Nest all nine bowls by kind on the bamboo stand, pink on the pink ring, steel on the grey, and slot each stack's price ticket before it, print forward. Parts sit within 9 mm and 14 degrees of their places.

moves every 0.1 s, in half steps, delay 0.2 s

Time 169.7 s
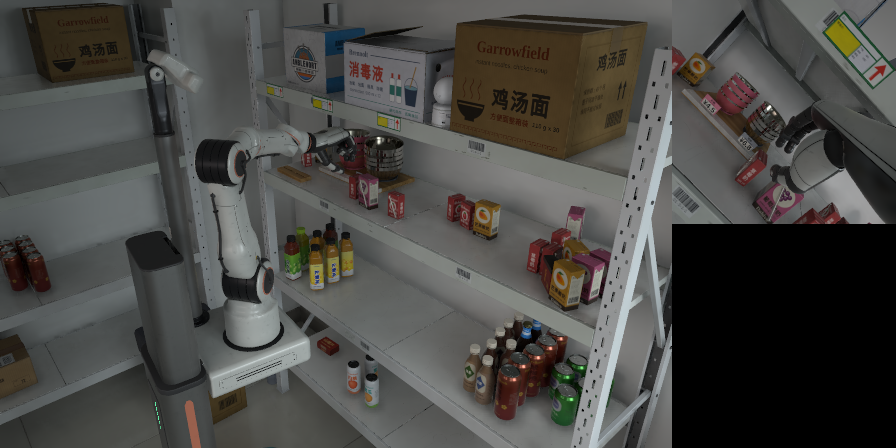C526 R500659694548582532548445568033t521539676i533595678m509594678r486557594l469555584e428606549

R501500488
R501500496499500502500
hold
R501500498
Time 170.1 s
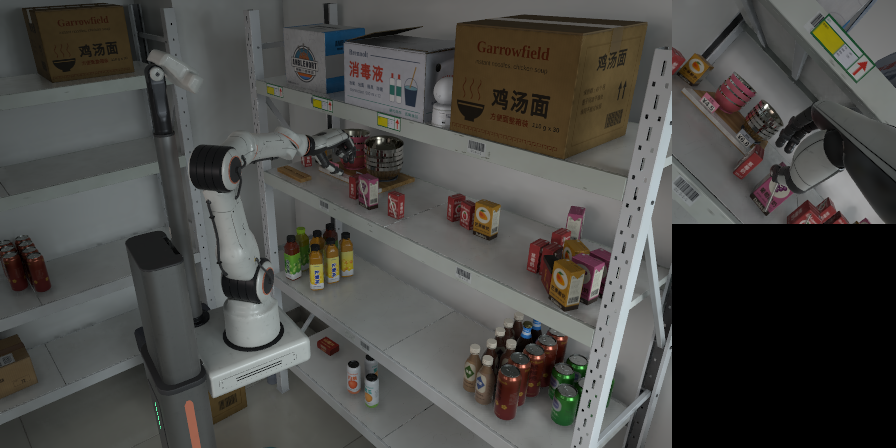C526 R500658691548581533548444568033t521539676i533595678m509594678r486557594l469555584e427607546

R504498505501500498500t500504501i501494500m500495500
R506496521504500498500
R507492536507502497500t500505500i500493500m500495500
R512490551511502495500t500506500i500493500m500495500
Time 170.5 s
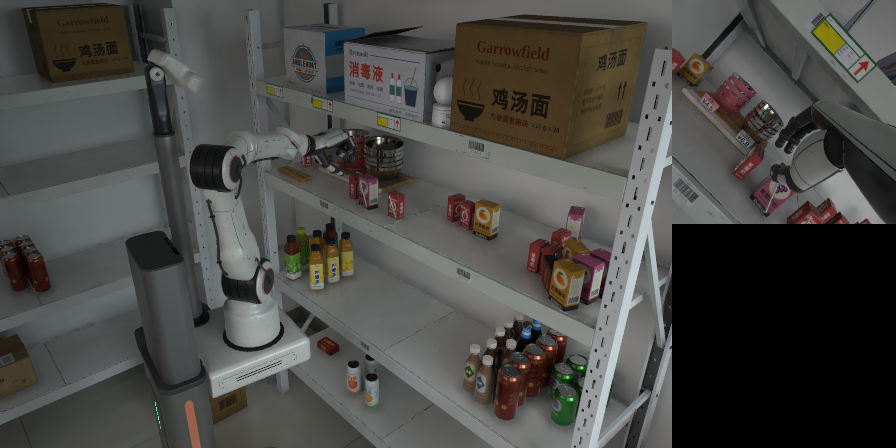C526 R500658693548581534548443567027t521542677i534590679m509590678r486557594l469555584e427607547

R515488565514500493500t500506500i500493500m500495500
R517486576518500491500t500505500i500493500m500495500
R518484584519500489500t500506500i500493500m500495500
R522480589522498488500t500506500i500493500m500495500
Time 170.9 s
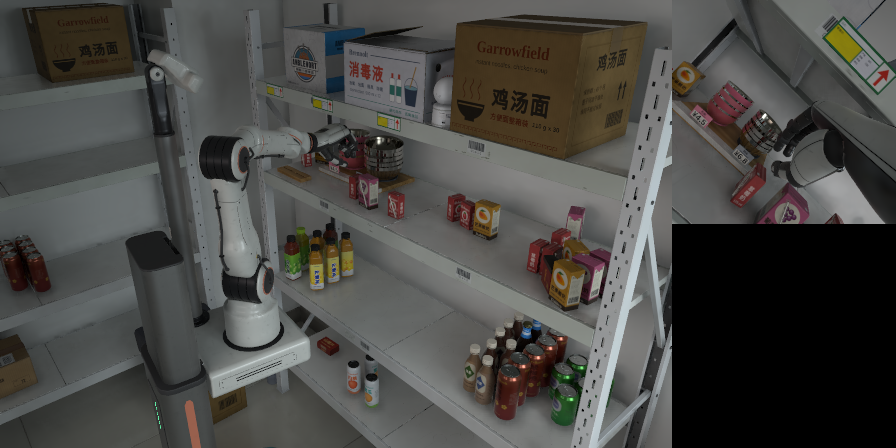C526 R503656707552575540546436561013t521549677i534582679m509584678r486557594l469555584e431604560

R525478589522498488500t500506500i500493499m500495500
R526476587522496488500t500506500m500495500
R529474586524494489500t500506500m500495500
R535474585524494489500t500502499m500499499
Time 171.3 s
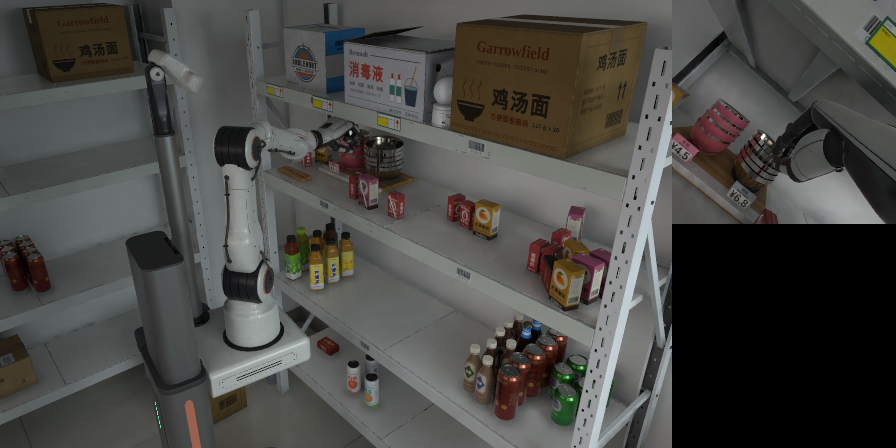C526 R509651727557565550540425552000t522556677i534574678m509578678r486557594l469555584e436604578

R538478583521492490500t500507497i499497499m500497498r500500498l501500499
R547482581518492491500t501513495i498494498m500494497r500500496l501501496
R553488576516490494500t502518494i497491497m500492497r500500496
R554492567511490498500t501510497i498495498m500496499r500500496l501501496
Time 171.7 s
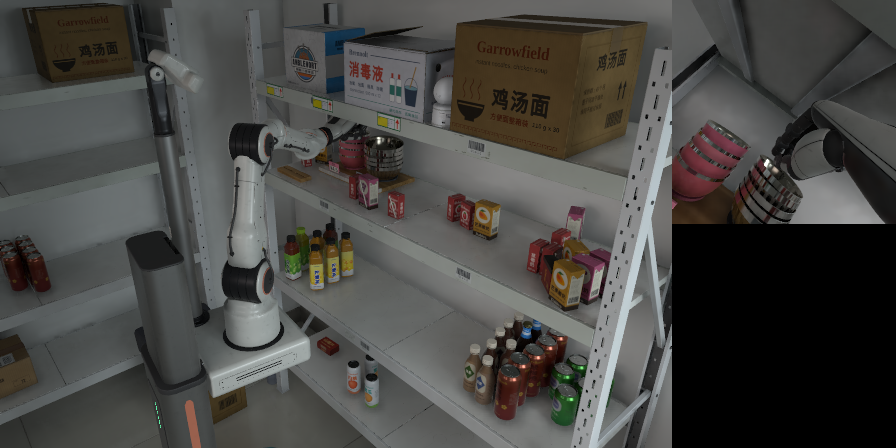C526 R517646747558554561533416543000t521560676i534573678m509574677r486557592l470556583e443609595

R553494557506490502500t500502499i500498499m500501500r500500496l501501497
R547496545502490504500t500501499i500499499r500500496l501501497
R536498533501492503500r500501496l500501497
R524500521499494504500
